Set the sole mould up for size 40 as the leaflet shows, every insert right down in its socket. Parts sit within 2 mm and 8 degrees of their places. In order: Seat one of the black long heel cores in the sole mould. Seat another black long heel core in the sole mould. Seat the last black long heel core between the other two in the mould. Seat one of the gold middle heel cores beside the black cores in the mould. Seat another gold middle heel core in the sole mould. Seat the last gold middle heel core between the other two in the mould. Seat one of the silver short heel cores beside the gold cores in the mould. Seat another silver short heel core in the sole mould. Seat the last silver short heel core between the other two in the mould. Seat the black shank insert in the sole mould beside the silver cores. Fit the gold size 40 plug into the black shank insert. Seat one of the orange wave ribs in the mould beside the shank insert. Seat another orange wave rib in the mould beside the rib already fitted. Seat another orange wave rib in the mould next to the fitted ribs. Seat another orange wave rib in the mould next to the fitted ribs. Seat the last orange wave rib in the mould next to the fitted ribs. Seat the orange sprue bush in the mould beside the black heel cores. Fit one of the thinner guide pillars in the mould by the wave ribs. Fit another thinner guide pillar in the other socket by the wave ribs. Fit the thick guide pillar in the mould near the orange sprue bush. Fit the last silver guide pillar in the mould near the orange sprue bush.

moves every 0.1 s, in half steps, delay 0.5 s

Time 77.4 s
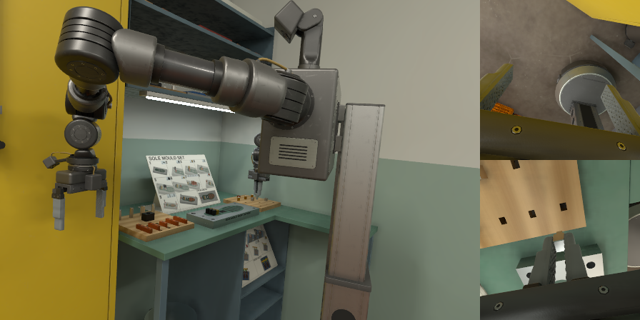C505 R527578656500600500581500442012e577480639 L406560436500600500533500594110e433465387

R429500420
R428500423
R428498423
R429504422
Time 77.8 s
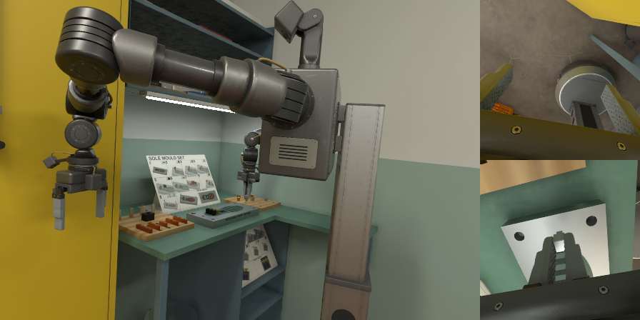C505 R512579640500600500581500442012e565480640 L406560436500600500533500594110e433465387

R427508419
R427518419
R430522426e405516463
R445520443e430512470
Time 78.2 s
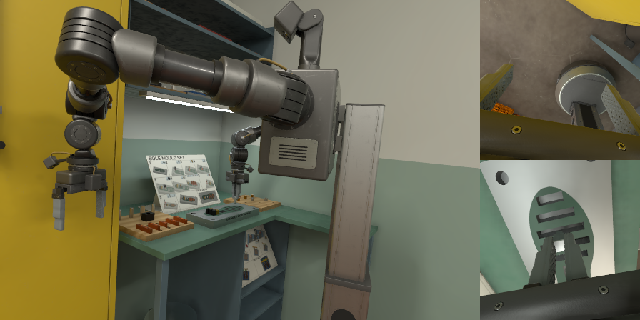C505 R498578625500600500581500442012e549480639 L406560436500600500533500594110e433465387

R465512463e456506479
R487508482
hold
R502500501
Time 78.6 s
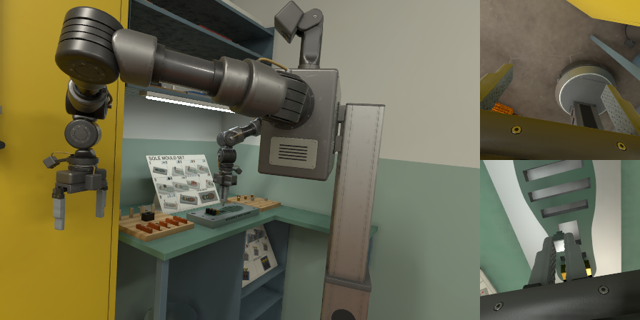C505 R483580609500600500581500442012e531483635 L406560436500600500533500594110e433465387

hold
hold
hold
hold
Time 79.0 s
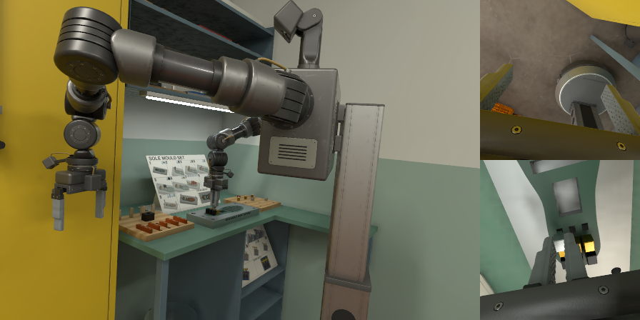C505 R475583600500600500581500442012e520485630 L405560436500600500533500594110e433465387

R501502502
R499504502
R499508502
R500510500
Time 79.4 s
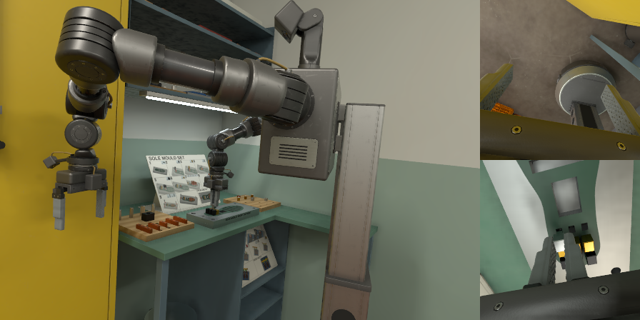C505 R475583600500600500581500442012e520485630 L406560436500600500533500594110e433465387

R500510500
R500510500
R500508500
R500510500
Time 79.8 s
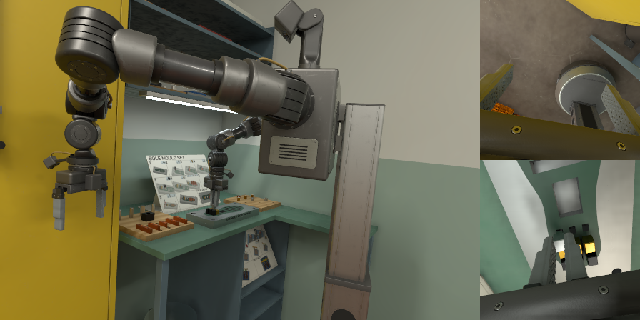C505 R475584601500600500581500442012e520485630 L406560436500600500533500594110e433465387

R500510500
R500510500
R500506500
R500504500500500500510
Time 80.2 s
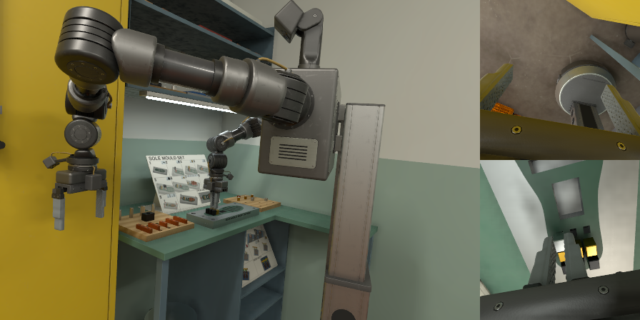C505 R475586601500600500581500442012e520486629 L406560436500600500533500594110e433465387

R500502500500500500508
hold
hold
hold
